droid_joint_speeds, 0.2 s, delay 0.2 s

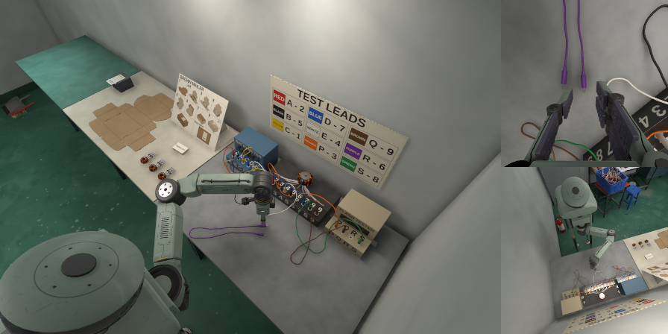R joints -55 104 76 106 -107 -99 -5, 690 -4 85, 0 1 -100, 75 66 1, 36. Torso joints 600. Base. Camera 262 -396 1122, 44 46 -77, 69 -73 -4

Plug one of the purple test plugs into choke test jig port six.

[0.00, 0.00, 0.00, 0.00, 0.00, 0.00, 0.00, 0.70, 0.000, 0.000, 0.000, 0.00]
